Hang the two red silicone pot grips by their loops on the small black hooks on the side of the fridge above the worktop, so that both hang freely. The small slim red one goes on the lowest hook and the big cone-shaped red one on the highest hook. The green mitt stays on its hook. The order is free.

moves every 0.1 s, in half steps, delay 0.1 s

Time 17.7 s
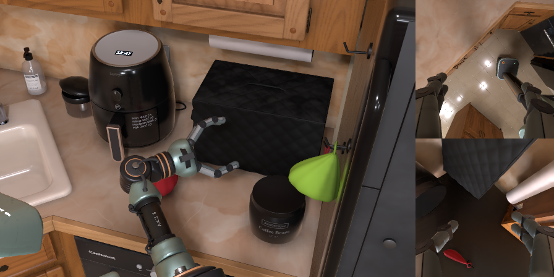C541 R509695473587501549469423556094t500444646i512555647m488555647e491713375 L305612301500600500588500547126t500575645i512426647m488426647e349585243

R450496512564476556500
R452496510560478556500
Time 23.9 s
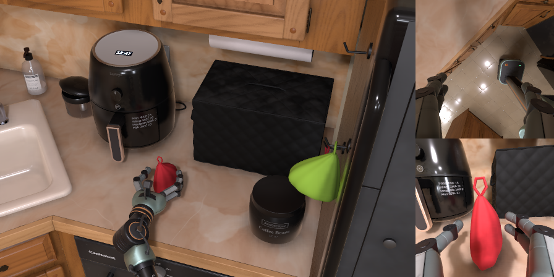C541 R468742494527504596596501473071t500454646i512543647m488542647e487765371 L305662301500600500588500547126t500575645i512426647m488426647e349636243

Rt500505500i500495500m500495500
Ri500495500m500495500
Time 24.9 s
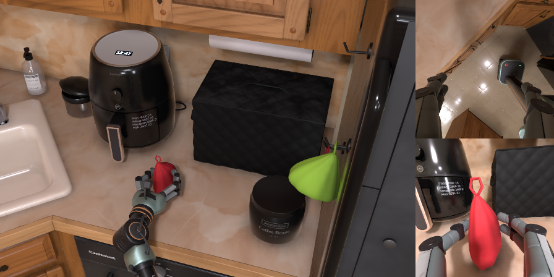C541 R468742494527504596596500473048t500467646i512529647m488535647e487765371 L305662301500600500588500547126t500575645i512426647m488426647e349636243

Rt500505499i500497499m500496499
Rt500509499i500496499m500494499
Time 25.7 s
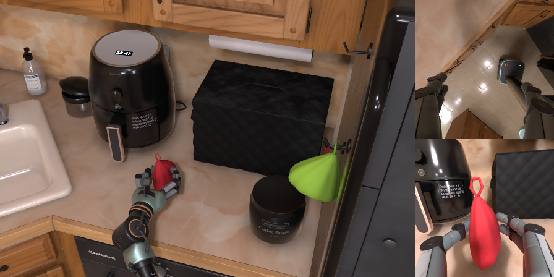C541 R468738494527504596596500473043t500469645i512527646m488532646e487765372 L305662301500600500588500547126t500575645i512426647m488426647e349636243

R502474498t500508499i500493499m500494499
hold
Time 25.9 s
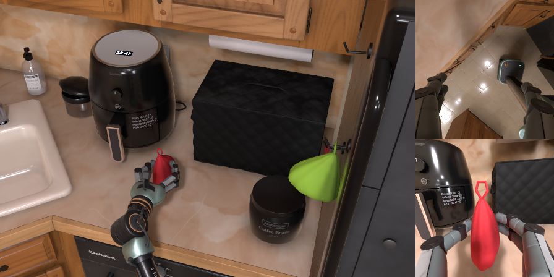C541 R468733494527504596596501473040t500471645i512526646m488531646e486763373 L305662301500600500588500547126t500575645i512426647m488426647e349636243

Rm500494499
Rt500509498i500492498m500493499
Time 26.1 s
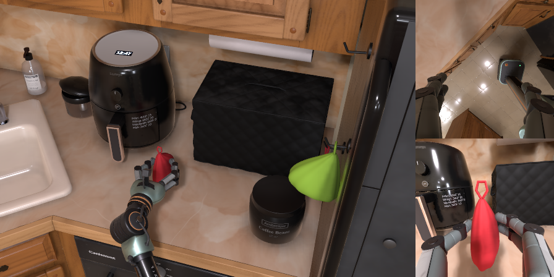C541 R468732494527504596596501473039t500471645i512525646m488530646e486763374 L305662301500600500588500547126t500575645i512426647m488426647e349636243

R502498498
R504494498
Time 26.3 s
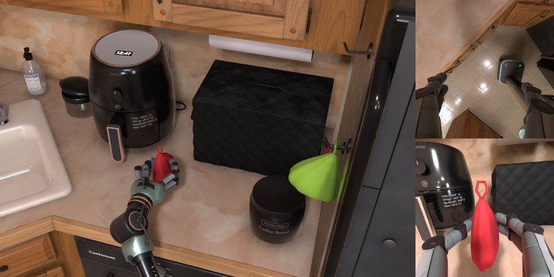C541 R468732494527504596596501473039t500472645i512525646m488530646e486763374 L305662301500600500588500547126t500575645i512426647m488426647e349636243

R524466491504510496500
R546430484508520490500
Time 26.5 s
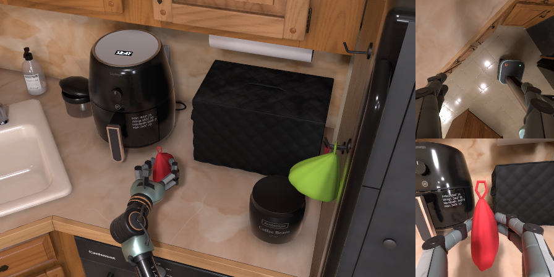C541 R468732494527504596596500473038t500472645i512525646m488529646e486763374 L305662301500600500588500547126t500575645i512426647m488426647e349636243

R557404478510526490500
R559396474512528492500
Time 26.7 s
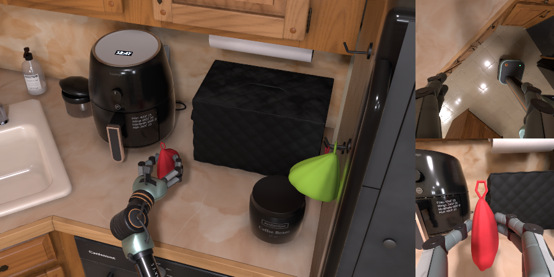C541 R472725492533500594594498467037t500472645i512524646m488529646e486762375 L305662301500600500588500547126t500575645i512426647m488426647e349636243

R557394470514528496500
R555390466514528496500
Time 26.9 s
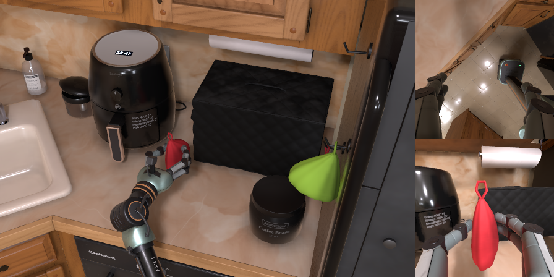C541 R479714490542495590590496457037t500472645i512524646m488529646e486760378 L305662301500600500588500547126t500575645i512426647m488426647e349636243

R553392464514528498500
R553392460514528500500
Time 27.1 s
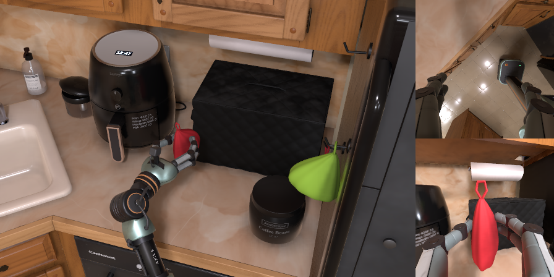C541 R485703486551490585586497448037t500472645i512524646m488529646e485757382 L305662301500600500588500547126t500575645i512426647m488426647e349636243

R553394458514526502500
R553392454514528504500
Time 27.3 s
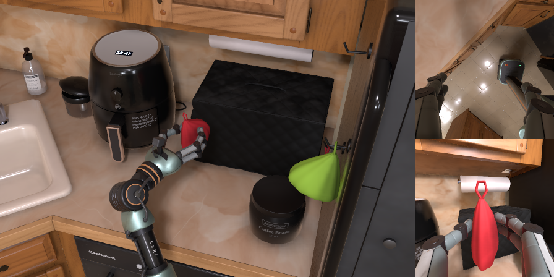C541 R490691482559486579580500440036t500473645i512524646m488529646e484754385 L305662301500600500588500547126t500575645i512426647m488426647e349636243

R552394452514528506500
R552396450512528508500
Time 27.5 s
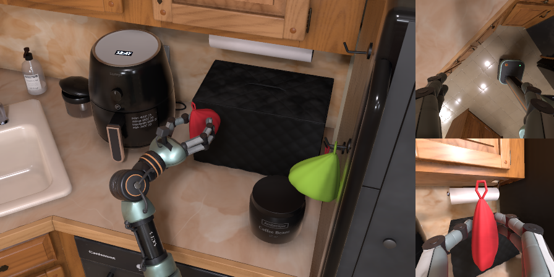C541 R496680477567483572574504433036t500473645i512524646m488529646e483749390 L305662301500600500588500547126t500575645i512426647m488426647e349636243

R554400446512528510500
R556400444510528512500
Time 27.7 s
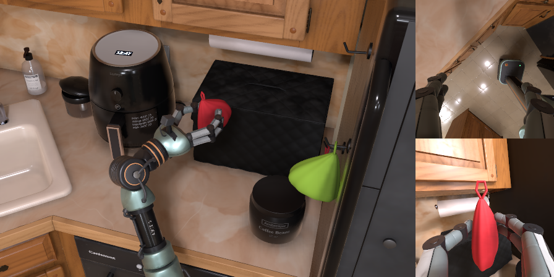C541 R501669472574482564566509426036t500473645i512524646m488529646e482744394 L305662301500600500588500547126t500575645i512426647m488426647e349636243

R556402442511530516500
R556406440509530518500
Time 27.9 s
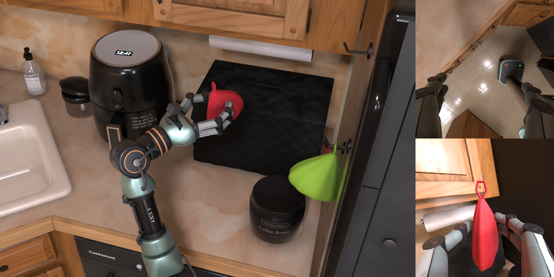C541 R507658466581483555558515420036t500473645i512524646m488529646e481736399 L305662301500600500588500547126t500575645i512426647m488426647e349636243

R556406438507530520500
R558408436505528522500
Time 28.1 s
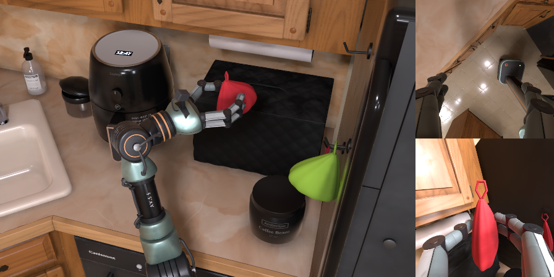C541 R513648459588487545547521415036t500473645i512524646m488528646e479727403 L305662301500600500588500547126t500575645i512426647m488426647e349636243

R560406434503530524500
R562410432499528528500
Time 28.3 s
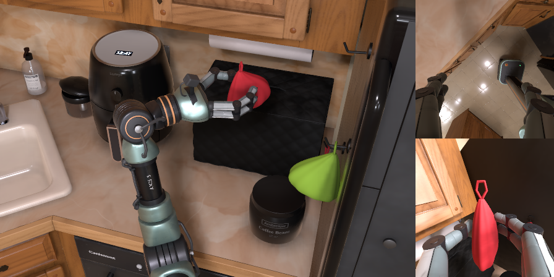C541 R519638453593493536536526410036t500473645i512524646m488528646e478716407 L305662301500600500588500547126t500575645i512426647m488426647e349636243

R562414430495526532500
R564412426493526536500
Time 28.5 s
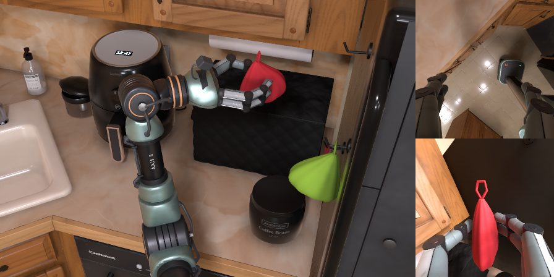C541 R526629445597503525523529407036t500473645i512524646m488528646e478703409 L305662301500600500588500547126t500575645i512426647m488426647e349636243

R562416424489524538500
R559422422485520541500
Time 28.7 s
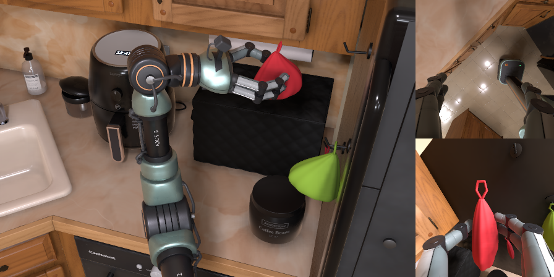C541 R532620438597516515510529405036t500473645i512524646m488528646e480687409 L305662301500600500588500547126t500575645i512426647m488426647e349636243

R552436430485514537500
R542450441487510530500
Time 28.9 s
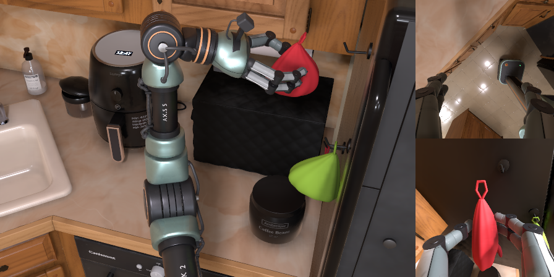C541 R538613430595531507499524403036t500473645i512524646m488528646e482671406 L305662301500600500588500547126t500575645i512426647m488426647e349636243

R523474467491504516500
R510490488
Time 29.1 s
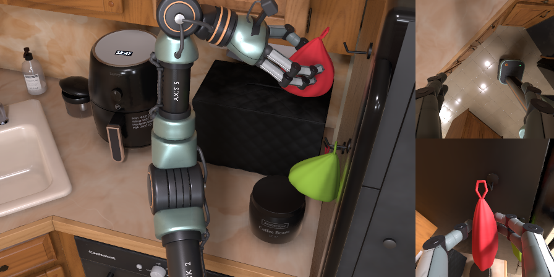C541 R542607423590543501492519402036t500473645i512524646m488528646e486659402 L305662300500600500588500547126t500575645i512426647m488426647e349636243

hold
hold
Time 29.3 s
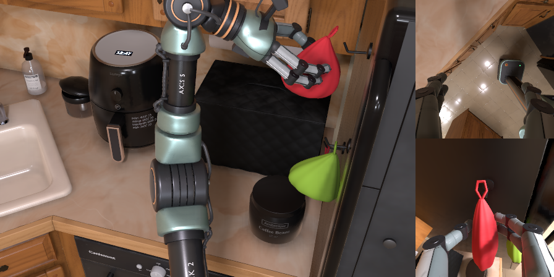C541 R543606421589545500491516402036t500473645i512524646m488528646e486656400 L305662300500600500588500547126t500575645i512426647m488426647e349636243

Rt500508498i500493499m500494499
hold
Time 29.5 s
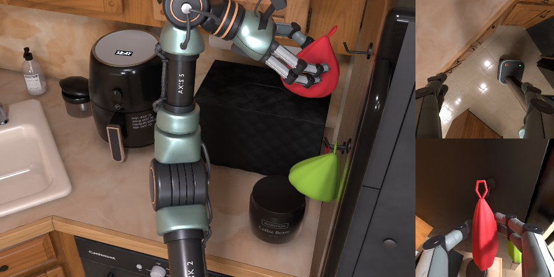C541 R543606422590545500491516402036t500473645i512524646m488528646e486656401 L305662301500600500588500547126t500575645i512426647m488426647e349636243

R506498496
R506498496
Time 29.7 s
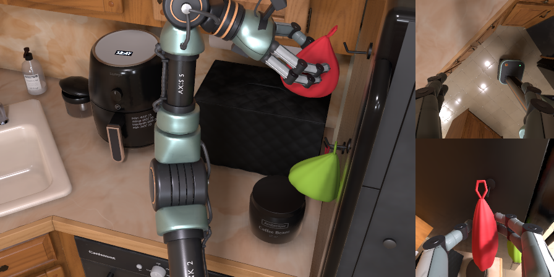C541 R543606421590544500492517402036t500473645i512524646m488528646e486656401 L305662301500600500588500547126t500575645i512426647m488426647e349636243

hold
hold
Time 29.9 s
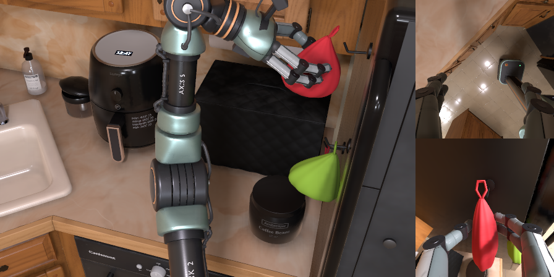C541 R544606421590544500492517402035t500473645i512523646m488528646e487656401 L305662301500600500588500547126t500575645i512426647m488426647e349636243

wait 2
R504500498
R508504498
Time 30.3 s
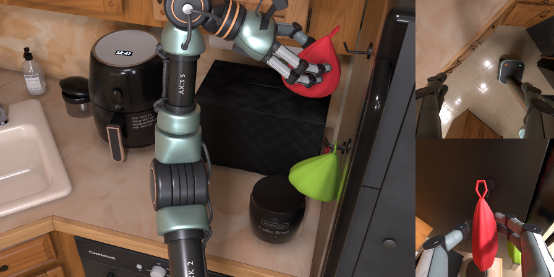C541 R544606421590544500492517402035t500473645i512523646m488528646e487656401 L305662301500600500588500547126t500575645i512426647m488426647e349636243

R510506498
R512506498
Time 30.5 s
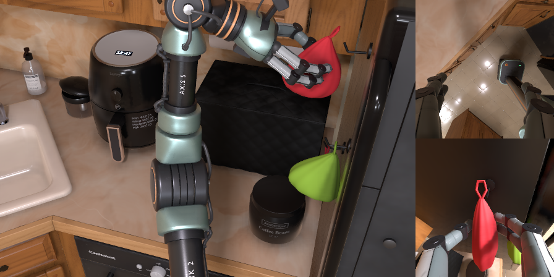C541 R544607421590544500492517402035t500473645i512523646m488528646e487657401 L305662301500600500588500547126t500575645i512426647m488426647e349636243

R512506498
R512506496
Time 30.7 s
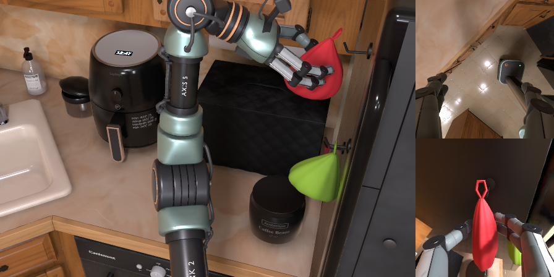C541 R545607421590544500492517402035t500473645i512523646m488528646e487658402 L305662301500600500588500547126t500575645i512426647m488426647e349636243

R510506496
R510506498
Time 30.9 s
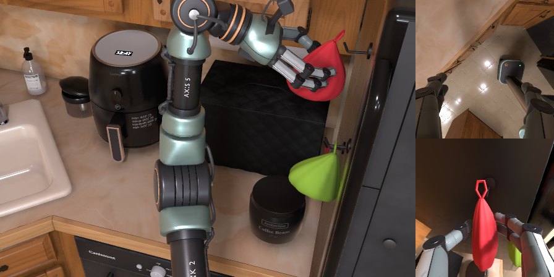C541 R546608421590544500492517402035t500473645i512523646m488528646e488659402 L305662301500600500588500547126t500575645i512426647m488426647e349636243

R512506498
R512508498
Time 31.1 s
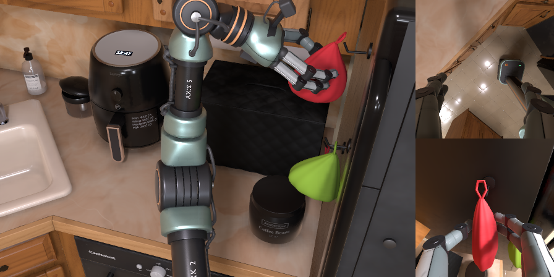C541 R547609421590544500492517402035t500473645i512523646m488528646e489660403 L305662301500600500588500547126t500575645i512426647m488426647e349636243

R510508496
R506508496500500502500
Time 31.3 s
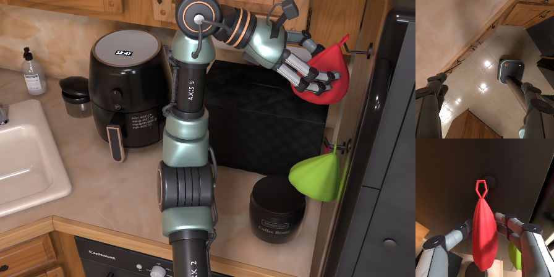C541 R548610421590544500492517402035t500473645i512523646m488528646e489661403 L305662301500600500588500547126t500575645i512426647m488426647e349636243

R506508496
R508508496
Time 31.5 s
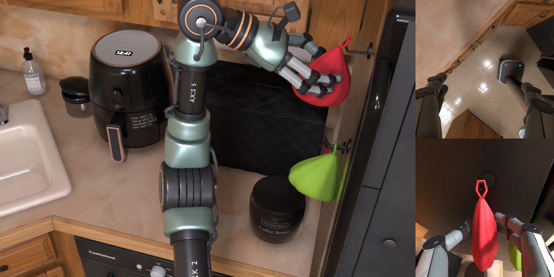C541 R549611421589545500491517402035t500473645i512523646m488528646e490662404 L305662301500600500588500547126t500575645i512426647m488426647e349636243

R508510496
R508510496
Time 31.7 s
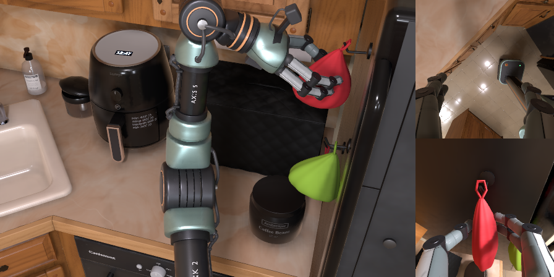C541 R549612421589545500492517402035t500473645i512523646m488528646e490663404 L305662301500600500588500547126t500575645i512426647m488426647e349636243

R508510496
R510508496
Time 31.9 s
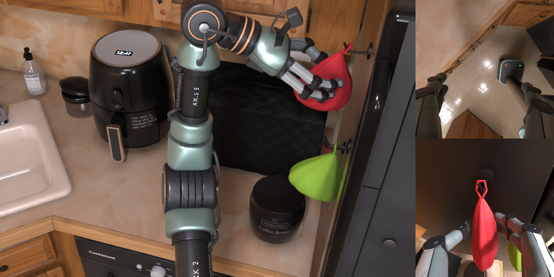C541 R550613420589545500491517402035t500473645i512523646m488528646e491664405 L305662301500600500588500547126t500575645i512426647m488426647e349636243

R508506498
hold
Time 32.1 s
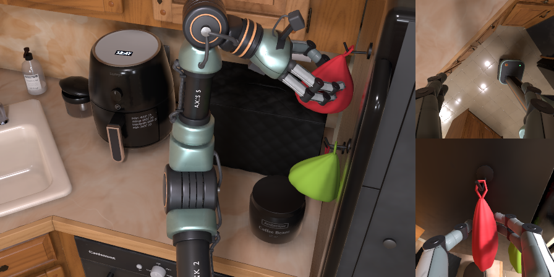C541 R551614420589545500491517402035t500473645i512523646m488528646e491665405 L305662301500600500588500547126t500575645i512426647m488426647e349636243

hold
hold
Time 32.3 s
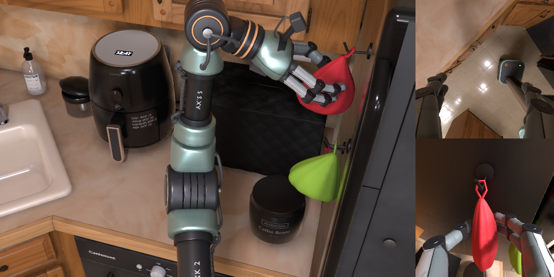C541 R551615420589545500491517402035t500473645i512523646m488528646e492666406 L305662301500600500588500547126t500575645i512426647m488426647e349636243

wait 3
R500500498
hold
hold
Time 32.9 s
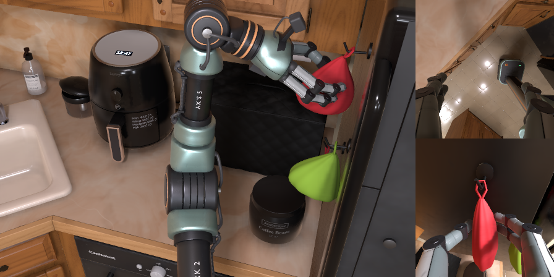C541 R551615420589545500491517402035t500473645i512523646m488528646e492666406 L305662301500600500588500547126t500575645i512426647m488426647e349636243

hold
Rt500505499i500496499m500497499
Rt500501500i500499500m500499500
Rt500499500i500501500m500501500
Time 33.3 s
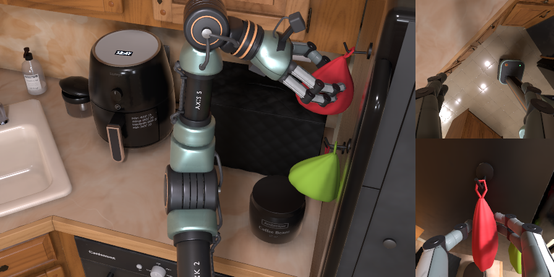C541 R551615420589545500491517402036t500473645i512523647m488528646e492666406 L305662301500600500588500547126t500575645i512426647m488426647e349636243

Rt500497500i500503500m500503500
Rt500496500i500504500m500504500
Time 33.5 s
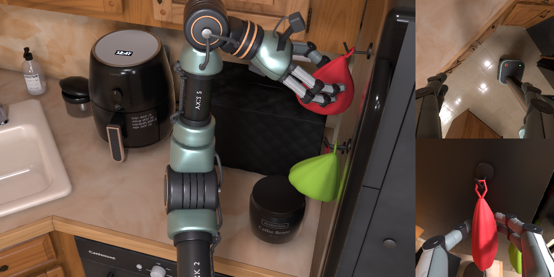C541 R551615420589545500491517402038t500471645i512524647m488529646e492666406 L305662301500600500588500547126t500575645i512426647m488426647e349636243

Rt500493500i500510500m500507500
Rt500487500i500516500m500513500
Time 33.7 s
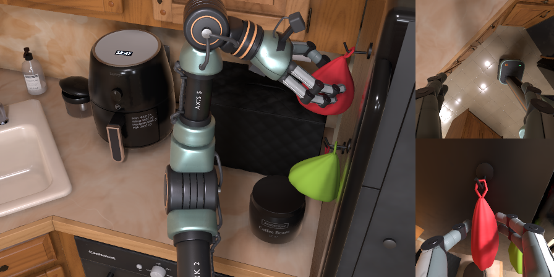C541 R551615420589545500491517402043t500469645i512527647m488531646e492666406 L305662301500600500588500547126t500575645i512426647m488426647e349636243

Rm500510500
hold
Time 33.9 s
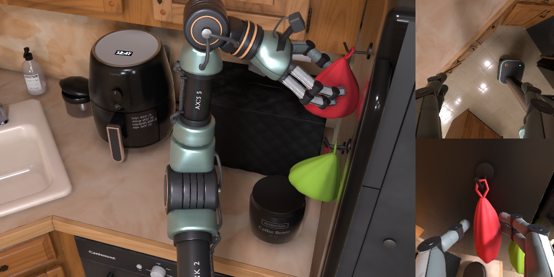C541 R551615420589545500491517402058t500462646i512536647m488538647e492666406 L305662301500600500588500547126t500575645i512426647m488426647e349636243

hold
hold
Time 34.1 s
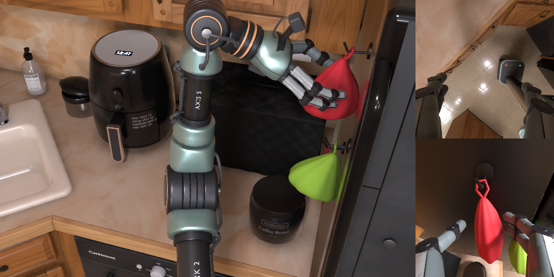C541 R551615420589545500491517402067t500457645i512541647m488542646e492666406 L305662301500600500588500547126t500575645i512426647m488426647e349636243

hold
R494498498
R476500497500500498500
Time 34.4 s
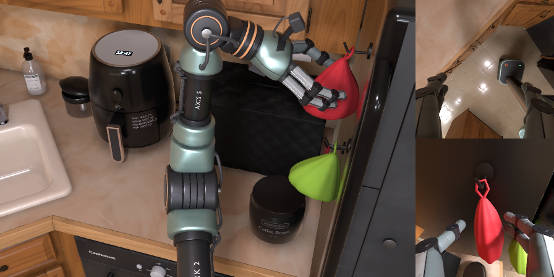C541 R551615420589545500491517402067t500457645i512542647m488542646e492666406 L305662301500600500588500547126t500575645i512426647m488426647e349636243

R454502494500500496500
R434504492500500494500
